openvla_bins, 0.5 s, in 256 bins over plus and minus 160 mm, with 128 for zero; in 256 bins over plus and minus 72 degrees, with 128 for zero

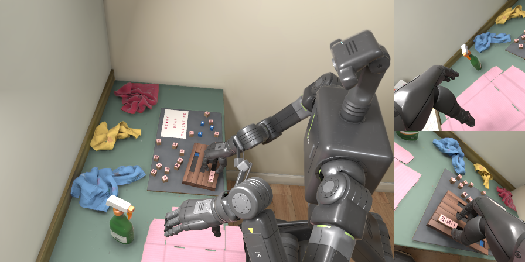R 59 145 1229, -7 71 70, -97 -22 13, 13, tips 15 28 124, 15 67 126, 7 45 63, -10 43 56, -22 41 51. L -6 239 812, -8 71 70, 97 21 -10, 96, tips 15 12 123, 21 -106 124, 4 -106 125, -13 -107 122, -28 -104 102. Base. Camera 1014, 8 -71 -70

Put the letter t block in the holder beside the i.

141 72 171 129 119 119 34 128 127 128 128 127 127 127 127 133 128 127 134 128 127 133 128 128 128 128 128 128 255 128 128 128 128 128 128 128 128 128 128 128 128 128 128 128 128 128 128
